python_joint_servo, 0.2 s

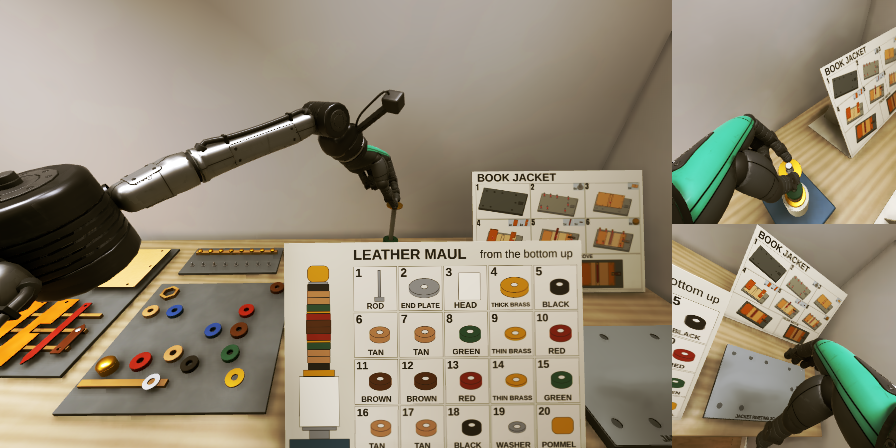R joints 88 110 -55 128 -92 78 -144, 376 -425 252, 0 0 -100, 97 -26 0, 96, tips 15 -12 123, 21 106 124, 4 106 125, -13 107 122, -28 104 102. L joints 106 15 -85 61 95 -54 39, 650 -77 252, -11 -46 -88, -96 28 -2, 8, tips 16 -28 125, 17 -57 125, 7 -44 66, -10 -42 59, -21 -41 53. Torso joints 229. Base. Camera 154 7 466, 87 6 -49, 7 -100 -1
right.servo_j([1.541, 1.918, -0.956, 2.234, -1.613, 1.364, -2.511])
right.gripper.move(0.096)
right.move_thumb(0.015, -0.012, 0.123)
right.move_index(0.021, 0.106, 0.124)
right.move_middle(0.004, 0.106, 0.125)
right.move_ring(-0.013, 0.107, 0.122)
right.move_little(-0.028, 0.104, 0.102)
left.servo_j([1.859, 0.262, -1.478, 1.064, 1.655, -0.944, 0.683])
left.gripper.move(0.008)
left.move_thumb(0.016, -0.028, 0.125)
left.move_index(0.017, -0.057, 0.125)
left.move_middle(0.007, -0.044, 0.066)
left.move_ring(-0.010, -0.042, 0.059)
left.move_little(-0.021, -0.041, 0.053)
torso.move(0.229)
base.move(0.000, 0.000, 0.000)

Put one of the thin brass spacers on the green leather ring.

right.servo_j([1.541, 1.912, -0.952, 2.229, -1.613, 1.369, -2.512])
left.servo_j([1.786, 0.274, -1.510, 1.101, 1.606, -0.895, 0.700])
left.gripper.move(0.000)
left.move_thumb(0.015, -0.037, 0.123)
left.move_index(0.017, -0.051, 0.123)
torso.move(0.228)
base.move(-0.001, 0.000, 0.000)
